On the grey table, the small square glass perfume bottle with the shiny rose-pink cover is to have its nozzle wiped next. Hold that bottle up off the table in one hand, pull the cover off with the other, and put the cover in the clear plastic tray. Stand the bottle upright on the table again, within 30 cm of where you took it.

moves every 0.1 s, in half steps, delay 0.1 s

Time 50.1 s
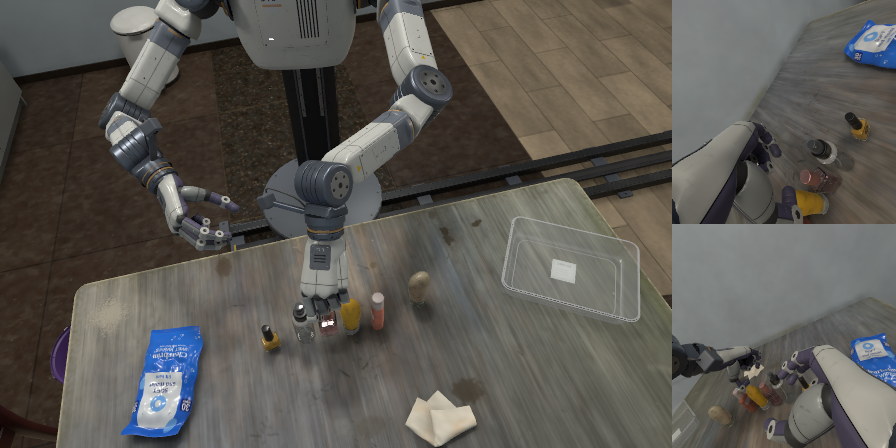C553 R441669379590542490489500401051t515514624i523580625m506581625r490540566l478539560e362684474 L485690348513599497521500598023t516480606i516426607m506456574r490460566l478461560e534653438

L500550504t500497500i500503500m501500500l501500500e504518504
L500552502t500499500m500500499l500500499
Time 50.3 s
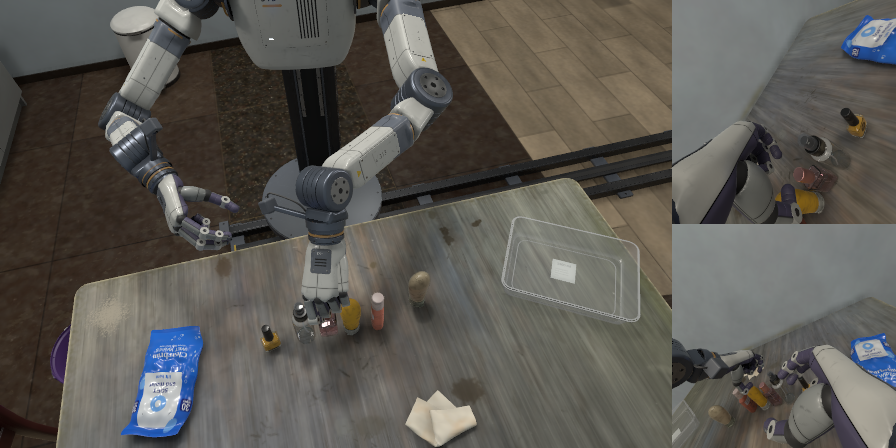C553 R441669379590542490489500401051t515514624i523580625m506581625r490540566l478539560e362684474 L485695349513599497521500598021t516478606i517428607m506456574r490460566l479461559e535654439

L500546500t501497500i501504500m500500501l500500501
L500536500t501497500i501505500l500500501
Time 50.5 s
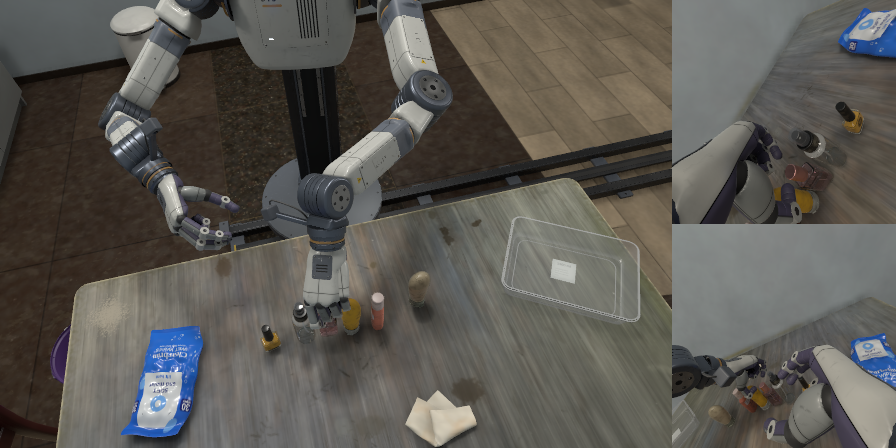C553 R441669379590542490489500401051t515514624i523580625m506581625r490540566l478539560e362684474 L485699349513599497521500598019t517477606i517430607m506456574r490460566l479461559e535656439

L500522500t501497500l501500500
Lt500498500i499500500
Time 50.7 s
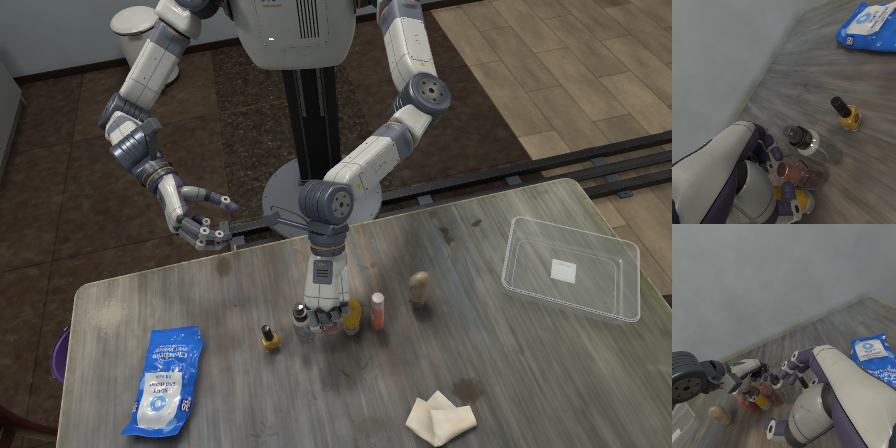C553 R441669379590542490489500401051t515514624i523580625m506581625r490540566l478539560e362684474 L485702349513599497521500598015t517475606i518433608m506456575r490460566l479461560e534658440

Li500502499m500500499l500500499
L500500500t500499500i500501500
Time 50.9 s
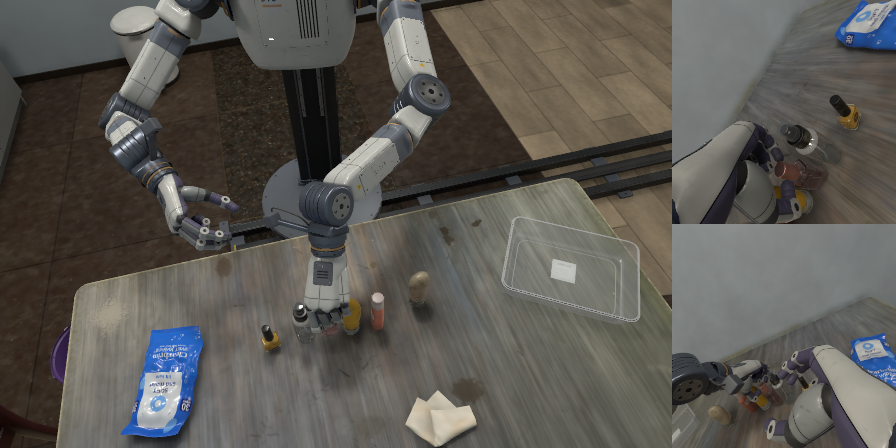C553 R441669379590542490489500401051t515514624i523580625m506581625r490540566l478539560e362684474 L485702349513599497521500598014t517474606i517433607m506456574r490460566l479461559e534658440

Lt500496500i500505500
Li500504501
Lt500496500i500505500
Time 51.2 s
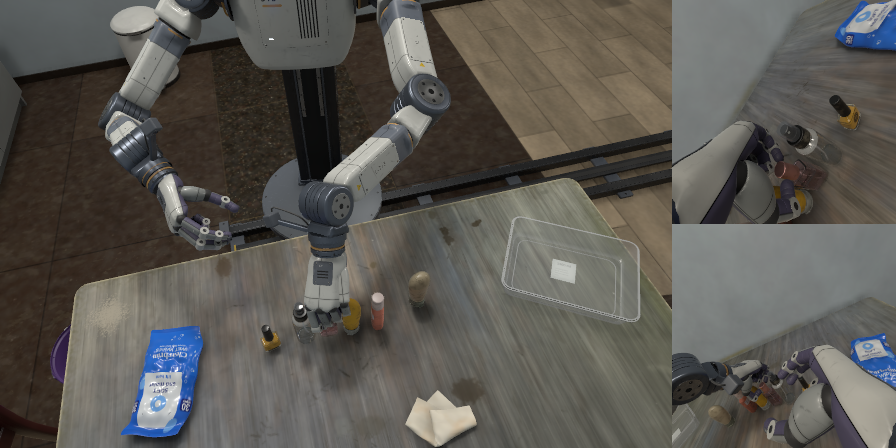C553 R441669379590542490489500401051t515514624i523580625m506581625r490540566l478539560e362684474 L485702349513599497521500598011t517472606i518435608m506457574r490460566l478461559e534658440

Lt500497500i500505500
Lt500499500i500501500
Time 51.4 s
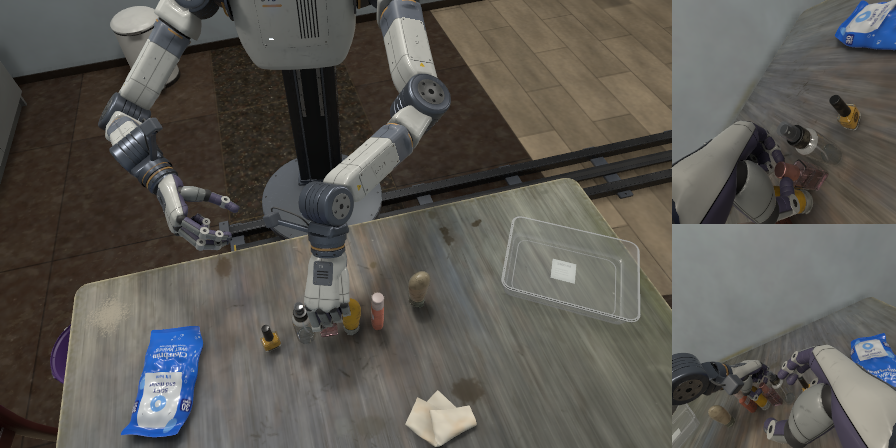C553 R441669379590542490489500401051t515514624i523580625m506581625r490540566l478539560e362684474 L485702349513599497521500598008t517470606i518438608m506457574r490460566l478461559e534658440

Lt500500499i500502499
Lt501497498i501505497m500500497r500500497l501500498
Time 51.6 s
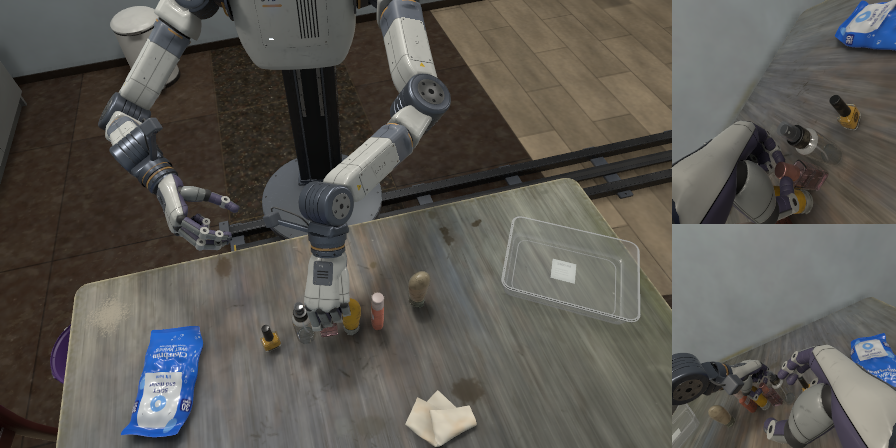C553 R441669379590542490489500401051t515514624i523580625m506581625r490540566l478539560e362684474 L485702349513599497521500598007t517470607i518438608m506457574r490460566l478461559e534658440

Lt501495497i501507496
Li501506497m500500497r500500497l501500497
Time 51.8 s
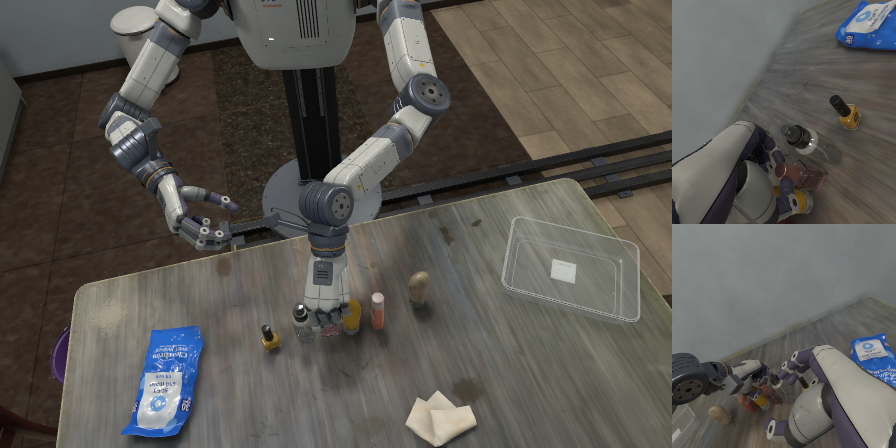C553 R441669379590542490489500401051t515514624i523580625m506581625r490540566l478539560e362684474 L485702349513599497521500598007t518470606i518439607m506457572r490460564l479461558e534658440

Lt500494498i501507498m500500497r500500497
Li501507497m500500497r500500497l501500498
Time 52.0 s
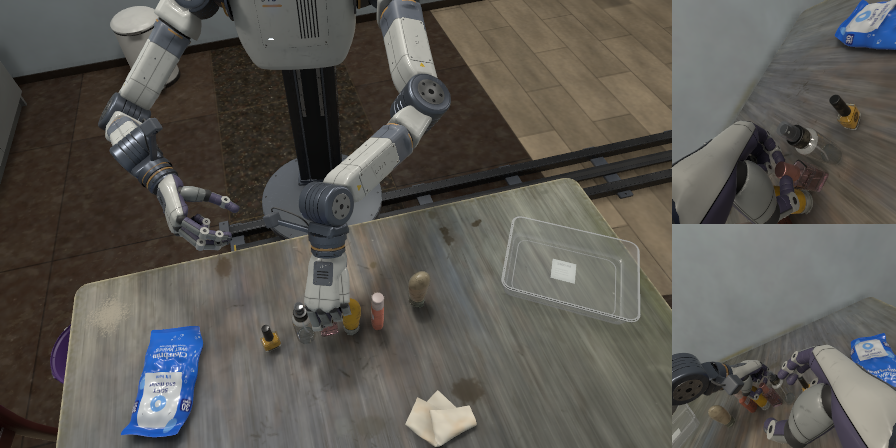C553 R441669379590542490489500401051t515514624i523580625m506581625r490540566l478539560e362684474 L485702349513599497521500598006t518469606i518439607m506457571r490460563l479461557e534658440

Lm500500497r500500497l500500498
Lm500500497r500500497l500500498
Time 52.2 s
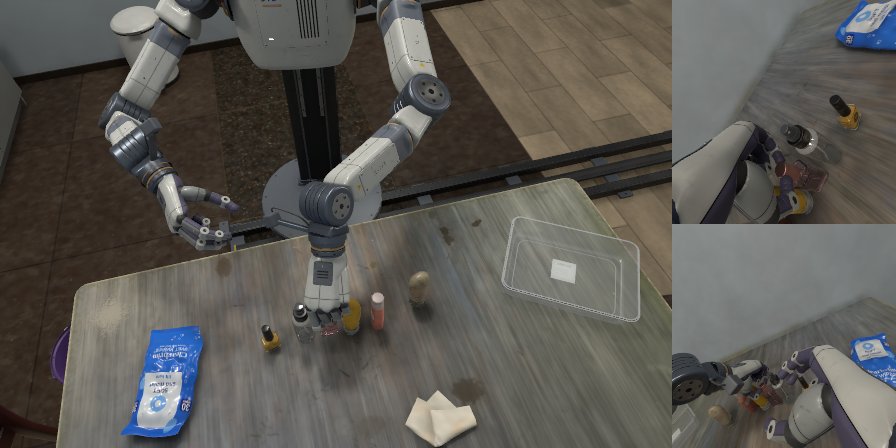C553 R441669379590542490489500401051t515514624i523580625m506581625r490540566l478539560e362684474 L485702349513599497521500598005t518468606i518439608m506456568r490460561l479461556e534658440

R502500500 L500498500
R508504500 L500488500m500500497r500499497l500499498
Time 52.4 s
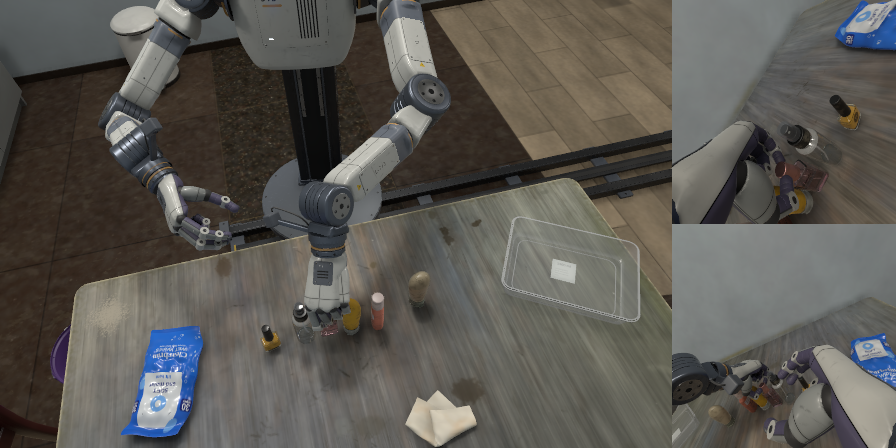C553 R441669379590542490489500401051t515514624i523580625m506581625r490540566l478539560e362684474 L485702349513599497521500598005t518468606i518439608m506456567r490460559l479461554e534658440

R520508500 L500470500
R536514498 L500444500
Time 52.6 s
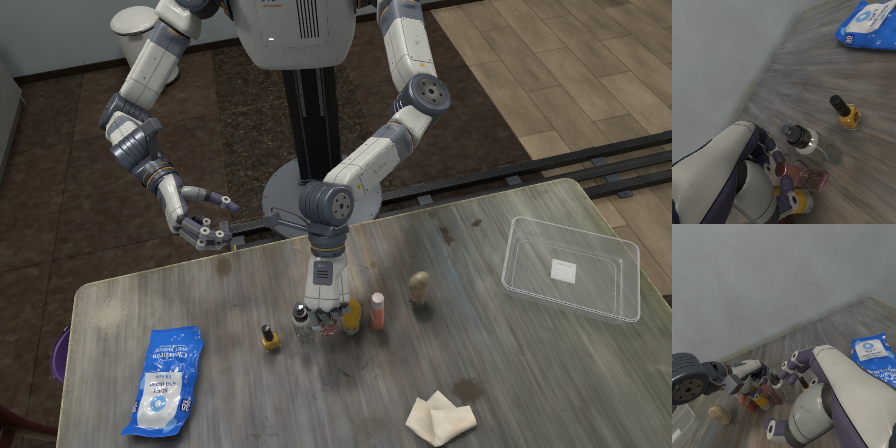C553 R442669379590542490489500401051t515514624i523580625m506581625r490540566l478539560e363684474 L485701349513599497521500598005t518468606i518439608m506456565r490460558l479460553e535657439

R550520497 L500424500m500499498r500499499l500499499
R560524497 L500406500
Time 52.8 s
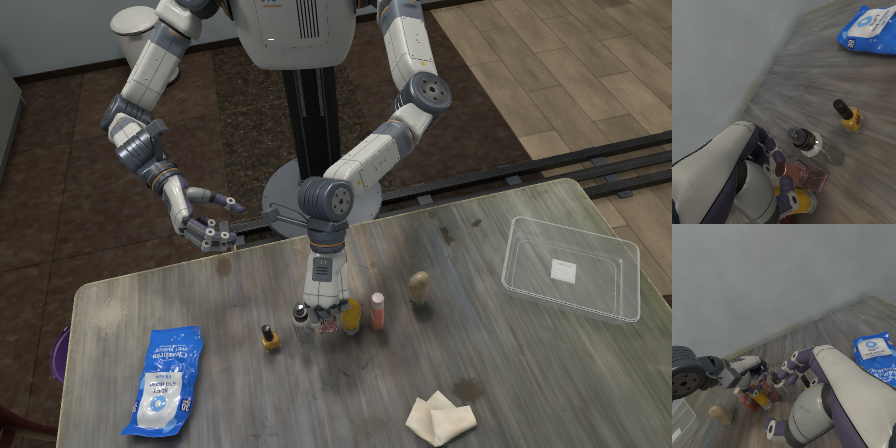C553 R446671379590542490489500401051t515514624i523580625m506581625r490540566l478539560e366685473 L485696349513599497521500598005t518468606i518439608m506456564r490460557l479460552e535654439

R564526497 L500398504
R564528497 L500402522500506498500r499499499l500499499e522454496
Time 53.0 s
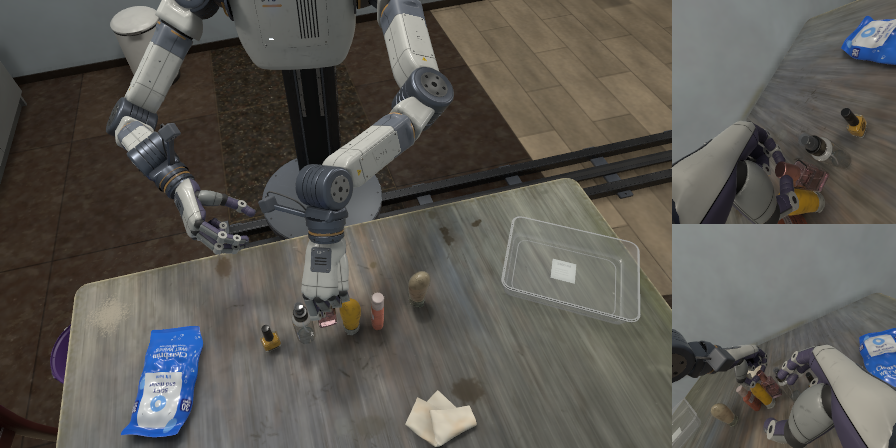C553 R451673379590542490490500401051t515514624i523580625m506581625r490540566l478539560e369687471 L485687349513599497521500598006t518468606i518439608m506456563r490459557l478459552e535650438

R564528497 L501414546500512498500
R564528497 L503452580500520500500
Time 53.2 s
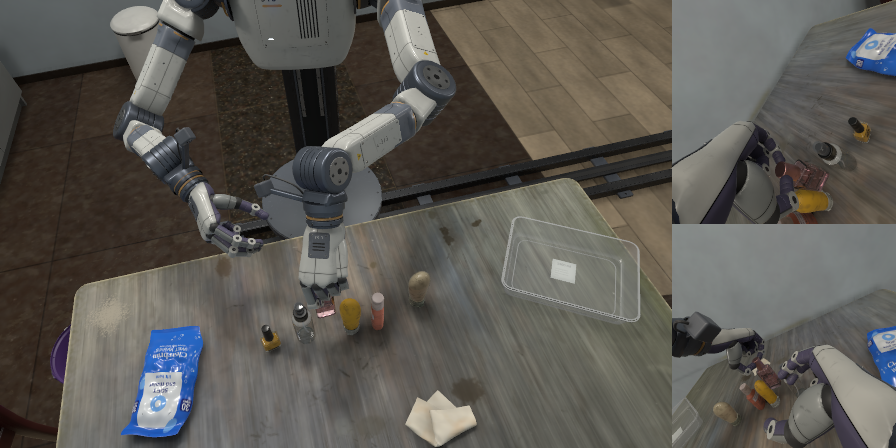C553 R457675378590542490490500401051t515514624i523580625m506581625r490540566l478539560e373689470 L485678351513599497523500597006t518468606i518439608m506455563r490458556l478458551e539646438

R562524495 L503486602502526500500r500498500
R552520495 L505512604502526500500
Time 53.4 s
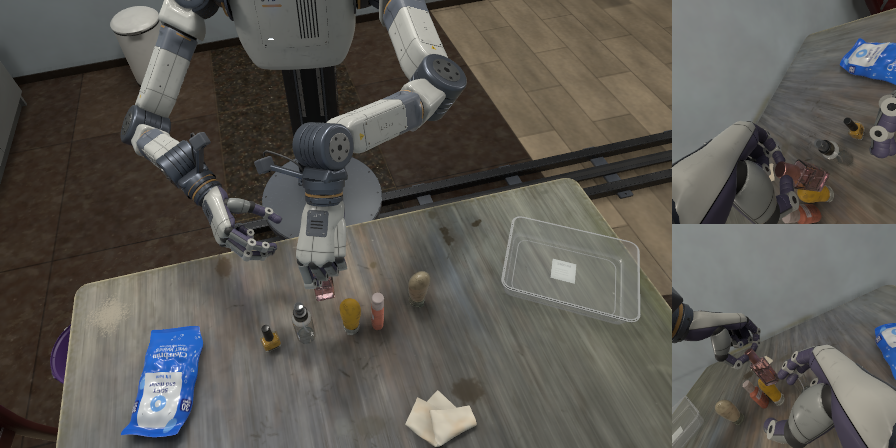C553 R463678378590542490490500401051t515514624i523580625m506581625r490540566l478539560e378690469 L485673359513599495529501596006t518468606i518439608m506455563r490458556l478458551e546649440

R538516498 L503514586502522500500
R522510500 L501514560502514500500
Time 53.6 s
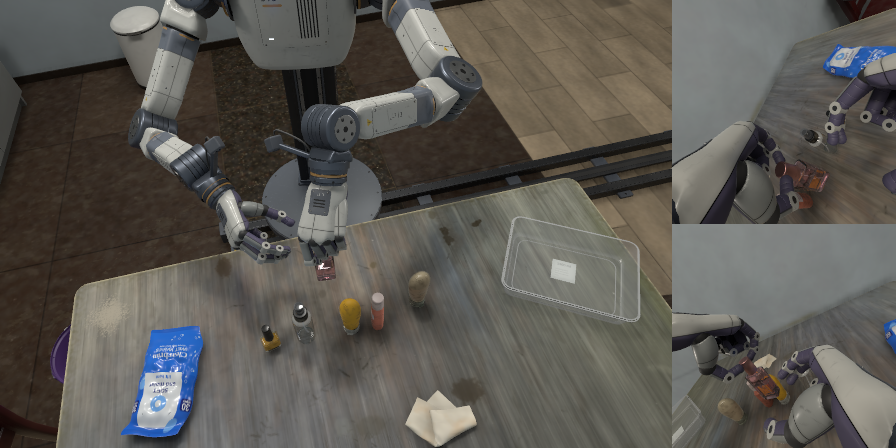C553 R468680377590542491490500401051t515514624i523580625m506581625r490540566l478539560e380691468 L486674368513599494537500593006t518468606i518439608m506455563r490457556l478458551e553652442

R510506500 L498508536502510500500
R504502500 L498504518
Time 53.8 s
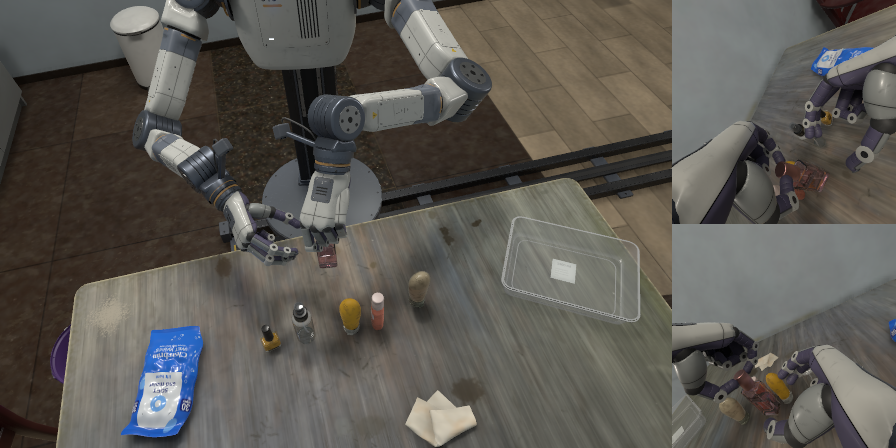C553 R470681377590542490489500401051t515514624i523580625m506581625r490540566l478539560e382692467 L486676373513599494541500591006t518468606i518439608m506455563r490457556l478458551e555653444

L500502506
hold
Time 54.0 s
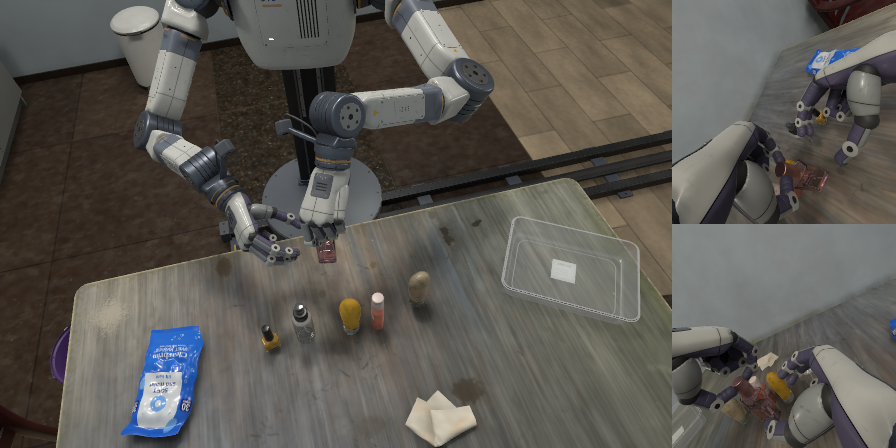C553 R470681377590542490489500401051t515514624i523580625m506581625r490540566l478539560e382692467 L486676375513599494542500591006t518468606i518439608m506455563r490457556l478458551e556653444

R500500500
hold
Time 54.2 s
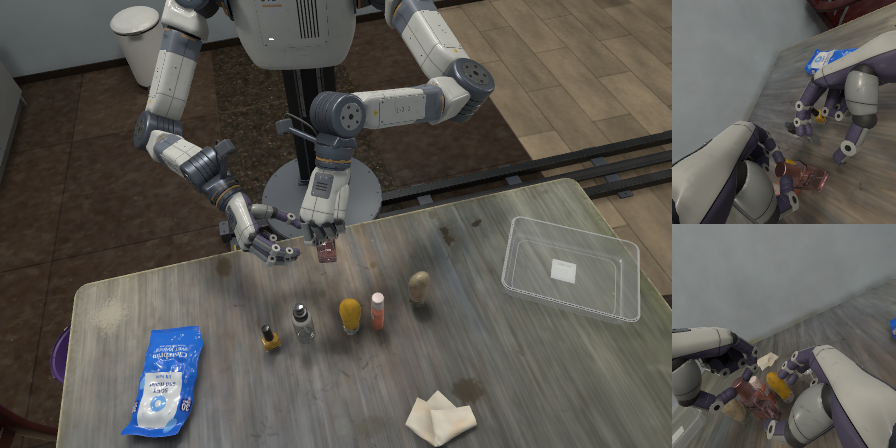C553 R470681377590542490489500401051t515514624i523580625m506581625r490540566l478539560e382692467 L486676375513599494542500591006t518468606i518439608m506455563r490457556l478458551e556653444

hold
hold
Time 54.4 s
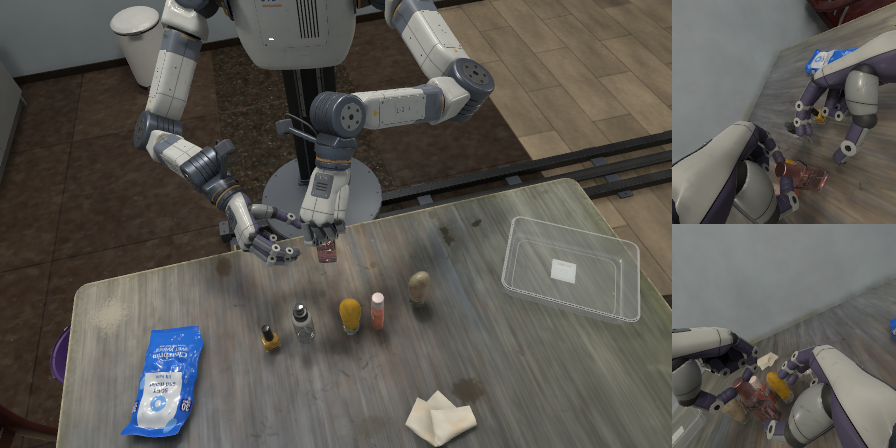C553 R470681377590542490489500401051t515514624i523580625m506581625r490540566l478539560e382692467 L486676375513599494542500591006t518468606i518439608m506455563r490457556l478458551e556653444

R508504496500494500500
R518510492500488500500t500505500i500495500m500496500
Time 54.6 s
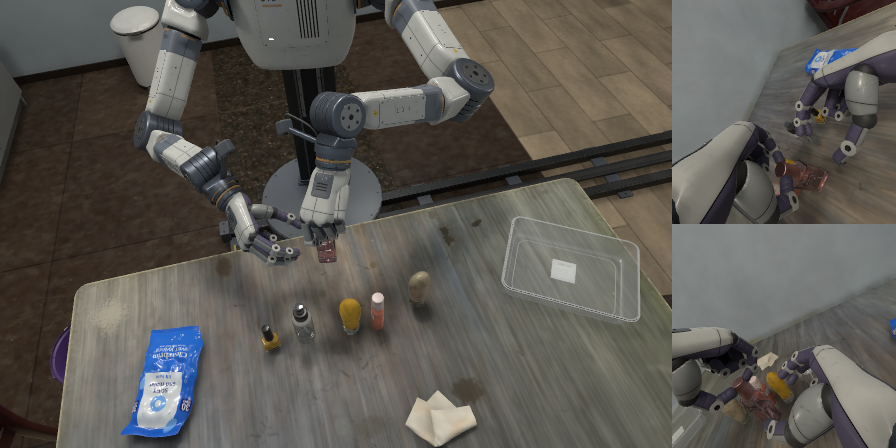C553 R470681377590542490490500401051t515514624i523580625m506581625r490540566l478539560e382692467 L486676375513599495542500591006t518468606i518439608m506455563r490457556l478458551e556653444

R532518488500480500500
R542522487500476500500m500496500
